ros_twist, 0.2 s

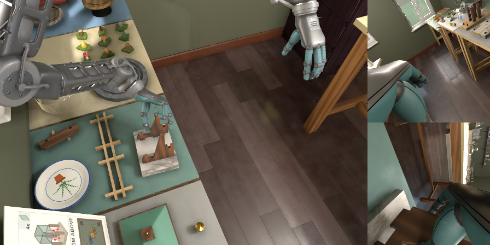R 184 -256 85, 43 -60 -67, 73 67 -12, 37, tips 15 11 124, 15 82 126, 6 45 63, -10 43 56. L 516 19 268, 0 -10 -100, -72 69 -7, 96, tips 15 12 123, 21 -106 124, 4 -106 125, -13 -107 122. Base. Camera 481 -668 837, -25 51 -82, 90 43 -1

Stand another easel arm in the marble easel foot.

right_twist: {linear: {x: -0.025, y: 0.025, z: -0.006}, angular: {x: -0.42, y: -0.34, z: 0.00}}
right_gripper: {position: 0.023}
right_thumb: {thumb_x: 0.000, thumb_y: 0.000, thumb_z: 0.000}
right_index: {index_x: 0.000, index_y: 0.000, index_z: 0.000}
right_middle: {middle_x: 0.000, middle_y: 0.000, middle_z: 0.000}
right_ring: {ring_x: 0.000, ring_y: 0.000, ring_z: 0.000}
left_twist: {linear: {x: 0.000, y: 0.000, z: 0.000}, angular: {x: 0.00, y: 0.00, z: 0.00}}
left_gripper: {position: 0.096}
left_thumb: {thumb_x: 0.000, thumb_y: 0.000, thumb_z: 0.000}
left_index: {index_x: 0.000, index_y: 0.000, index_z: 0.000}
left_middle: {middle_x: 0.000, middle_y: 0.000, middle_z: 0.000}
left_ring: {ring_x: 0.000, ring_y: 0.000, ring_z: 0.000}
cmd_vel: {linear: {x: 0.000, y: 0.000}, angular: {z: 0.00}}
